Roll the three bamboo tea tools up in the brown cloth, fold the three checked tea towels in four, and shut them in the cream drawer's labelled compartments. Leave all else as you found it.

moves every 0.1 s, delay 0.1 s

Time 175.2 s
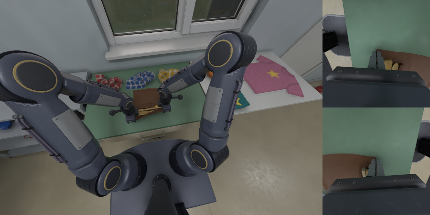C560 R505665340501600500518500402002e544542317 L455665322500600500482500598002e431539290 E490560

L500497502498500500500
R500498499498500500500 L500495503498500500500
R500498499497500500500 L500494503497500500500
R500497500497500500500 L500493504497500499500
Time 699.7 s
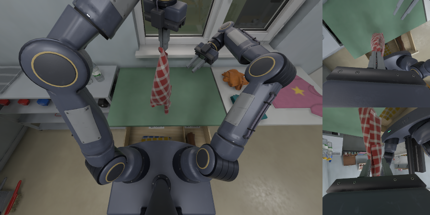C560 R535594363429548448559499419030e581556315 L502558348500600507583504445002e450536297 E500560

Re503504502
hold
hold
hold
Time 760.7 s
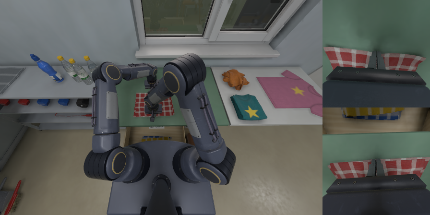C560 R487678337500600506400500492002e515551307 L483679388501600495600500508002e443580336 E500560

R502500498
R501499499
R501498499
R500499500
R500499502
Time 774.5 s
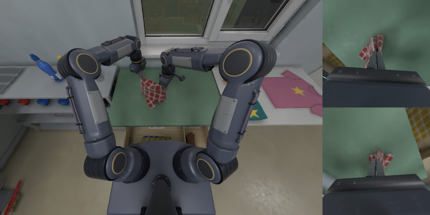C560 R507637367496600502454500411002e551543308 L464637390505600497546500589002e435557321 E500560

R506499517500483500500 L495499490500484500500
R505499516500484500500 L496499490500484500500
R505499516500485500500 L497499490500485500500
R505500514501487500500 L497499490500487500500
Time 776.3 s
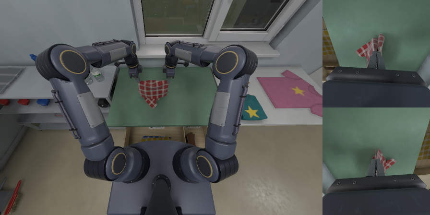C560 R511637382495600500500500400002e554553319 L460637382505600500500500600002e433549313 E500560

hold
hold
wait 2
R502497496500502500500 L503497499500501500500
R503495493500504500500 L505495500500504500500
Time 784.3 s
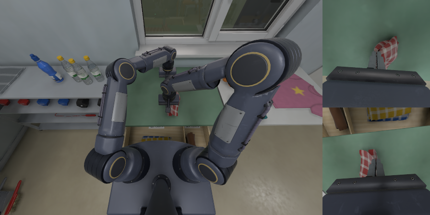C560 R509651337501600505400501499002e548535296 L508651388501600494600499501002e461572332 E500560

R486512499500500499500 L485513499501500499500
R486512499 L486513499501500499500
R485513499500500499500 L486512499500500499500
R485513499500501498500 L485512499500500498500
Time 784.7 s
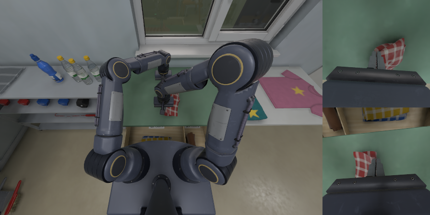C560 R502656337502600505400502499002e540537300 L502657387502600495600498501002e455572332 E500560

R485513499 L485512499500500498500
R485513500501500499500 L485513499500500498500
R486513499501500498500 L486513499500500498500
R486513499500500498500 L486513499500500498500
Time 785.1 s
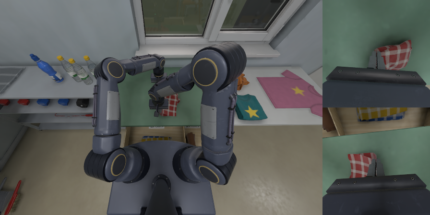C560 R496662337505600506400505500002e532541303 L496662387505600495600495501002e449573333 E500560

R486513499500500498500 L486512499500501498500
R486512499 L487512499500500498500
R487512499500500498500 L487512499500500498500
R488512499500500498500 L487512499
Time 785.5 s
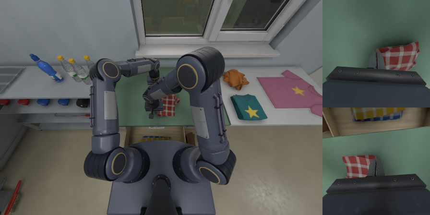C560 R490668337507600505400507500002e523546305 L490668387508600495600492501002e444575333 E500560

R489511499500500498500 L488511499500500498500
R490510499 L490510499
R491509499 L492509499
R494507499 L494507499
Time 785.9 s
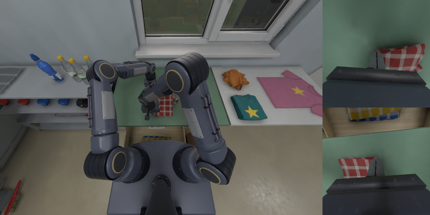C560 R485673337510599505401510500002e516550306 L485673387510599495599490501002e440577334 E500560

R496505500 L496505499
R497504500 L497504499
R498503499 L498503499
hold
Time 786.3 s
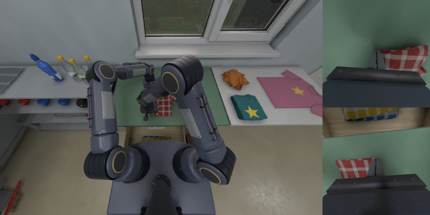C560 R483676337510599505400510500002e514553307 L483676387510599495599490501002e438578334 E500560

R500500499
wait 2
R501499499500500499500
hold
R500499500500500500510 L499500500501500500510
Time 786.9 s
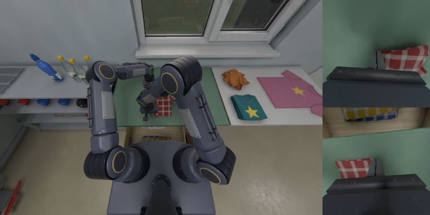C560 R483676337510599505401510499002e513553307 L483676387510599494599490501002e438578334 E500560

R499499500500500501507 L498500500501500500507
R498499499499500501514 L497500499501500501514
R497499499499500501500 L497500499502500502500
R496499499499500502512 L496500499502500502522
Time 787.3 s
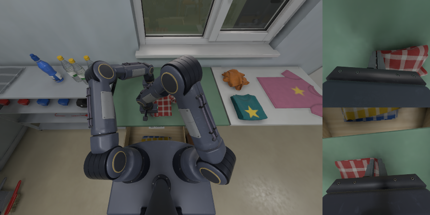C560 R482676337510599505400510499012e513553308 L482676387510599495599490501002e438578334 E500560

R496499499498500502500 L496499499502500502500
R496499500498500502507 L496498499502500502509
R496499499498500502500 L496498499
R497499499499500502505 L496498499501500501505
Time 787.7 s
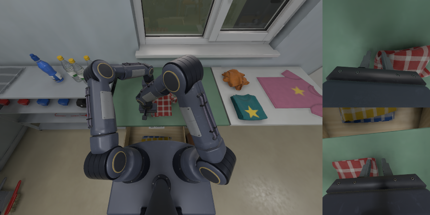C560 R480676337507600502400507499031e515554309 L480676387507600498600493501031e438576333 E500560

R497499499499501501500 L497499500502500502500
L499499500
L500499499
R500499500
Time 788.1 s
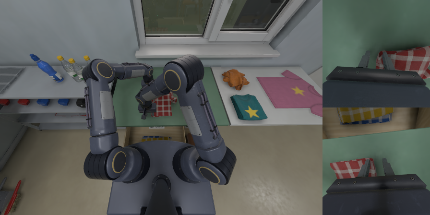C560 R479675337506600500400506500036e515554310 L479676387505600500600495500036e438575333 E500560

R499499499500500501500 L499499498
R498499499 L498499499500500501500
R495499499500500502500 L495499499500500502500
R493498499500500503500 L493498499500500502500
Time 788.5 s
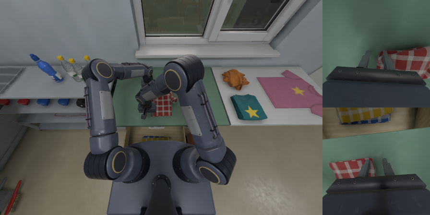C560 R478675337505600500400505500036e515554310 L478675387504600500600496500036e438575333 E500560

R492498499500500503500 L491497499500500503500
R492497499 L492497499
R494497499500500502500 L495497500500500502500
R497495499 L497495500
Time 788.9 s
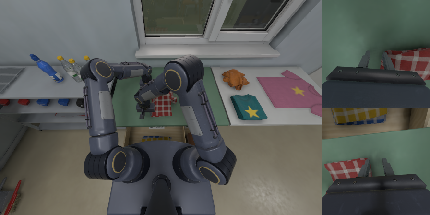C560 R474674337501600500400501500036e516554311 L474675387501600500600499501036e437574332 E500560

R500492500 L499491499
R500487499 L500486498
R500483499 L501483499
R500482499 L501481500
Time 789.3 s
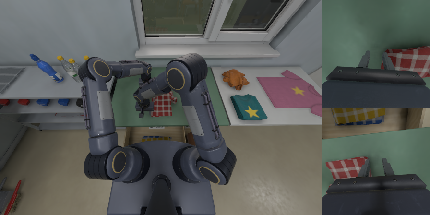C560 R474670337500600500400500500036e517553310 L474671387500600500600500501036e437572331 E500560

R501483499 L501482499
R500486499 L501486499
R500491499 L500491499
L500496499
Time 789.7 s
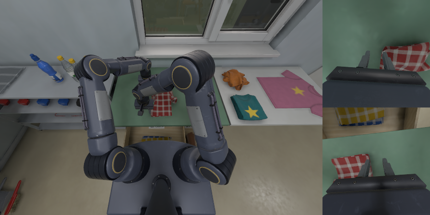C560 R474664337500600500400500500036e520549307 L474664387500600500600500501036e436568329 E500560

R501498500
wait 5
R501500499
hold
hold
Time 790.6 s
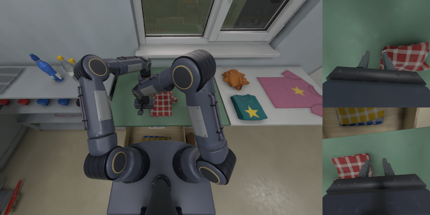C560 R474663337500600500400500500036e520549307 L474664387500600500600500501036e436568329 E500560

R501499499
hold
R502499499500499500504 L501499499500500500504
R505499499500497500500 L501499499500498500500
R510499499500495500500 L502499498500496500500
R515499499500493500500 L503498497501495500500
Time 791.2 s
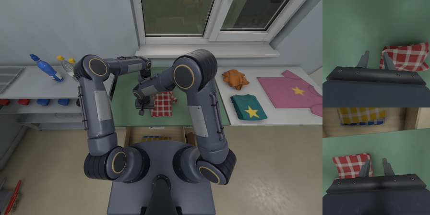C560 R475663337500600500400500497036e521548307 L474664387500600500600500503040e437568329 E500560

R518498500500491500500 L504498496501495500500
R521498500500488500500 L504497496500493501500
R523498500500487500500 L504497496500492501500
R525498499500486500500 L505497495500492500500
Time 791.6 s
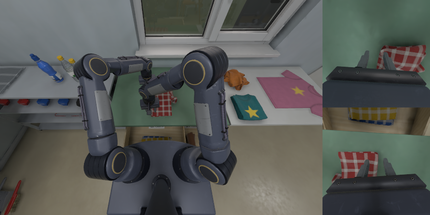C560 R483663337500600500402500481040e527547308 L475663386500600500599500512040e438566328 E500560

R527498500500486500500 L505498494500491500500
R528498500500485500500 L505498494500490500500
R530498500500484500500 L506498494500490500500
R530497500500484500500 L506497494500490500500
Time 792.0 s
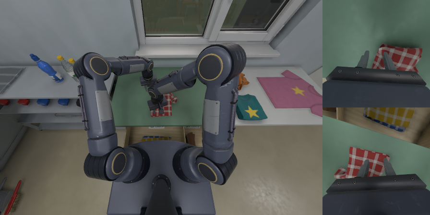C560 R495662337500600500408500460040e537545309 L477662384500600500597500526040e439565327 E500560

R529498500500484500500 L507498494500489500500
R529499500500484500500 L507498493500488500500
R529499501500484500500 L507498492500488500500
R527498501500485500500 L507498492500489500500
